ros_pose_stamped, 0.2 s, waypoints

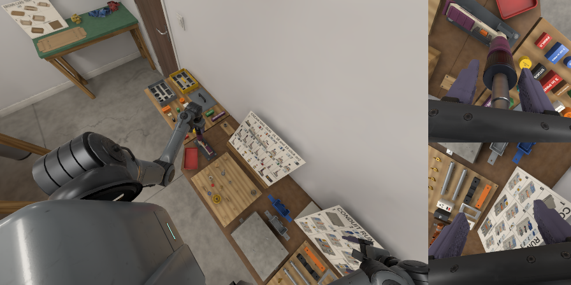R 511 -392 389, 0 0 -100, 74 67 0, 94. L 383 485 224, 0 0 -100, -42 91 0, 58. Base. Camera 195 48 1054, 24 33 -91, 81 -59 0
right_pose: {position: {x: 0.5106, y: -0.3918, z: 0.3892}, orientation: {x: 0.405, y: 0.914, z: 0.002, w: 0.000}}
right_gripper: {position: 0.0940}
left_pose: {position: {x: 0.3833, y: 0.4855, z: 0.2237}, orientation: {x: 0.215, y: -0.977, z: 0.000, w: 0.002}}
left_gripper: {position: 0.0578}
base: {forward: 0.0000, left: 0.0000, turn_left: 0.000}

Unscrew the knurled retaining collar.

right_pose: {position: {x: 0.5107, y: -0.3916, z: 0.3892}, orientation: {x: 0.405, y: 0.914, z: 0.002, w: 0.000}}
left_pose: {position: {x: 0.3837, y: 0.4859, z: 0.2241}, orientation: {x: -0.010, y: -1.000, z: 0.000, w: 0.002}}
base: {forward: -0.0001, left: 0.0001, turn_left: 0.000}
